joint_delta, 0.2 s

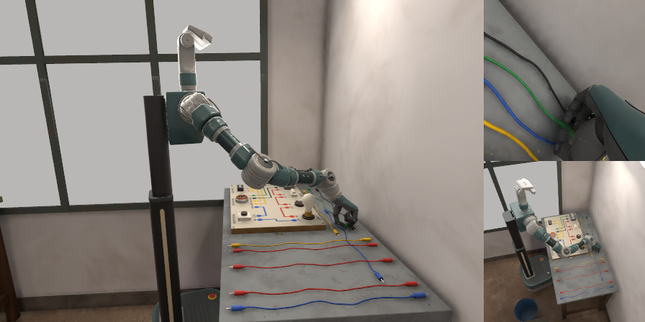R joints 37 40 -47 67 24 -57 35, 616 -354 800, -14 -22 -97, 97 -21 -9, 1, tips 18 35 106, 19 58 108, 6 43 69, -10 40 62, -21 39 56. Torso joints 789. Base. Camera -75 -1246 1323, 27 94 -22, 96 -28 -2

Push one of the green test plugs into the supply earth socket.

R503491498504493489506499t501509496i502491495m500500497r500500498l501501498 B500500500
